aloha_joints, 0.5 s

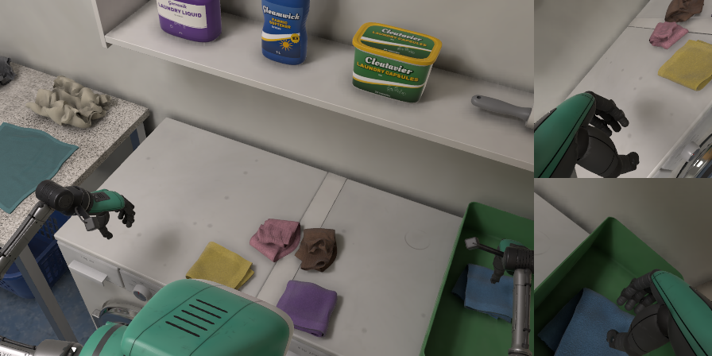R joints 98 76 -71 76 78 -64 13, 604 -541 945, 3 0 -100, 98 -22 3, 37, tips 15 21 125, 21 72 126, 4 73 125, -12 73 121, -27 75 109. L joints 98 98 -63 115 107 -73 -11, 450 376 1006, 1 -1 -100, -87 50 -1, 38, tips 15 -20 125, 21 -73 125, 4 -73 125, -13 -73 122, -27 -75 110. Torso joints 161. Base. Camera -271 -184 2066, 67 17 -72, 25 -97 0
[1.715, 1.705, -1.095, 2.001, 1.871, -1.270, -0.186, 0.40, 0.015, -0.020, 0.125, 0.021, -0.073, 0.125, 0.004, -0.073, 0.125, -0.013, -0.073, 0.122, -0.027, -0.075, 0.110, 1.704, 1.335, -1.246, 1.332, 1.355, -1.123, 0.220, 0.38, 0.015, 0.021, 0.125, 0.021, 0.072, 0.126, 0.004, 0.073, 0.125, -0.012, 0.073, 0.121, -0.027, 0.075, 0.109, 0.161, 0.000, 0.000, 0.000]

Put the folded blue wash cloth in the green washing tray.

[1.715, 1.705, -1.095, 2.000, 1.870, -1.270, -0.186, 0.39, 0.015, -0.020, 0.124, 0.021, -0.073, 0.125, 0.004, -0.074, 0.126, -0.013, -0.073, 0.122, -0.027, -0.076, 0.110, 1.666, 1.484, -1.241, 1.534, 1.359, -1.068, 0.299, 0.39, 0.015, 0.021, 0.124, 0.021, 0.072, 0.126, 0.005, 0.073, 0.125, -0.011, 0.074, 0.120, -0.027, 0.075, 0.109, 0.161, 0.000, 0.000, 0.000]
